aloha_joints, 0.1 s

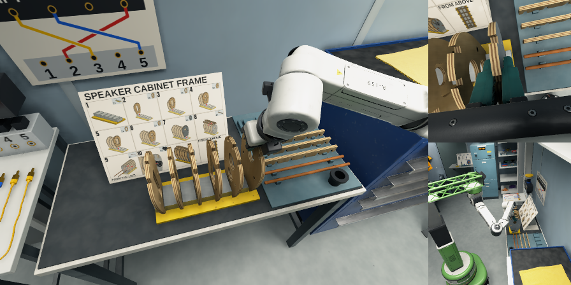R joints 94 67 -92 132 -130 93 64, 674 -173 206, 36 -20 -91, -51 -86 -1, 13. Torso joints 446. Base. Head -44 50. Camera 498 141 626, 46 -45 -77, -69 -72 0
[1.636, 1.176, -1.600, 2.312, -2.277, 1.626, 1.117, 0.14, 0.446, 0.000, 0.000, 0.000, -0.768, 0.874]

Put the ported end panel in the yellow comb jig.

[1.644, 1.163, -1.631, 2.302, -2.306, 1.608, 1.112, 0.00, 0.446, 0.000, 0.000, 0.000, -0.767, 0.874]
